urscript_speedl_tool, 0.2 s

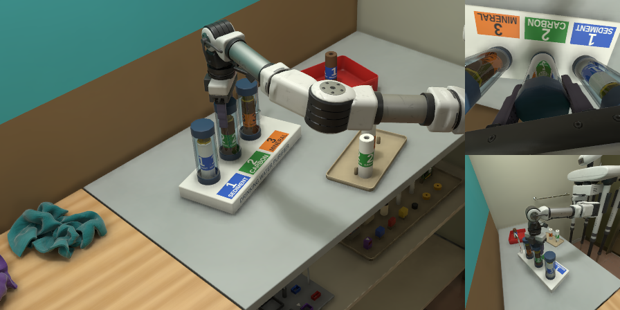R -92 932 1449, -1 100 1, -21 1 -98, 58. Base. Camera 1949, -5 59 81, 100 8 0

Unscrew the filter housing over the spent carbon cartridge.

speedl(in_tool([0.002, -0.003, -0.001, 0.02, 0.00, -2.11]), a=5)
rq_move(143)
set_base([0.000, 0.000, 0.00])
